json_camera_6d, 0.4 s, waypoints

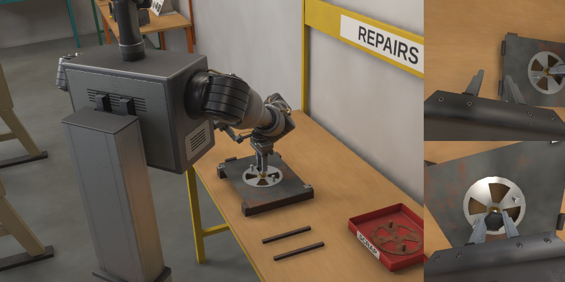R 197 98 1882, 8 88 48, -34 -42 84, 33. L 88 -26 2026, 58 66 48, 20 45 -87, 46. Base. Camera 1095, -9 -87 -48
{"right": {"position": [0.197, 0.098, 1.882], "rotation": [-0.937, 0.229, -0.263, -0.339, -0.424, 0.840], "gripper": 0.033}, "left": {"position": [0.088, -0.026, 2.026], "rotation": [0.793, -0.597, -0.126, 0.203, 0.453, -0.868], "gripper": 0.046}, "base": [0.000, 0.000, 0.000]}

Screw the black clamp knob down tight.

{"right": {"position": [0.198, 0.098, 1.881], "rotation": [-0.950, 0.211, -0.228, -0.300, -0.433, 0.850], "gripper": 0.060}, "left": {"position": [0.088, -0.026, 2.025], "rotation": [0.792, -0.597, -0.128, 0.203, 0.454, -0.867], "gripper": 0.046}, "base": [0.000, 0.000, 0.000]}
